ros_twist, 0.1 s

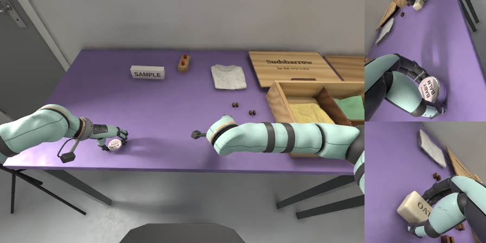R 469 -141 17, 13 -6 -99, 90 -40 14, 37, tips 13 13 104, 18 63 105, 3 62 105. L 421 224 14, 0 0 -100, -49 87 0, 42, tips 13 -9 105, 17 -65 105, 4 -64 105. Base. Head 0 45. Camera 151 1 515, 59 0 -81, 0 -100 0

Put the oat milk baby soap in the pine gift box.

right_twist: {linear: {x: 0.000, y: 0.000, z: 0.000}, angular: {x: 0.00, y: 0.00, z: 0.00}}
right_gripper: {position: 0.019}
right_thumb: {thumb_x: 0.010, thumb_y: 0.086, thumb_z: -0.020}
right_index: {index_x: 0.000, index_y: -0.054, index_z: -0.006}
right_middle: {middle_x: 0.000, middle_y: -0.040, middle_z: -0.014}
left_twist: {linear: {x: 0.000, y: 0.000, z: 0.000}, angular: {x: 0.00, y: 0.00, z: 0.00}}
left_gripper: {position: 0.026}
left_thumb: {thumb_x: 0.000, thumb_y: 0.022, thumb_z: 0.000}
left_index: {index_x: 0.005, index_y: -0.027, index_z: 0.001}
left_middle: {middle_x: 0.000, middle_y: 0.000, middle_z: 0.000}
cmd_vel: {linear: {x: 0.000, y: 0.000}, angular: {z: 0.00}}
head: {pan: 0.00, tilt: 0.00}
